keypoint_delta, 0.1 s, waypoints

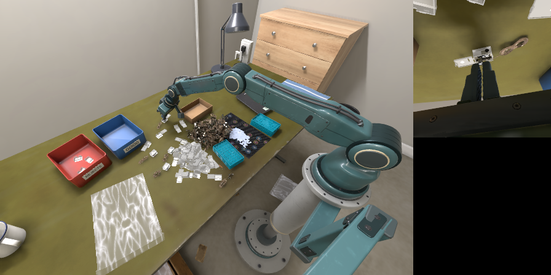R -227 588 678, -43 87 26, -51 0 -86, 5. Camera 1364, 0 75 66, 100 0 0

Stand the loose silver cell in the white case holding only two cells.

R500503500503501504498501496
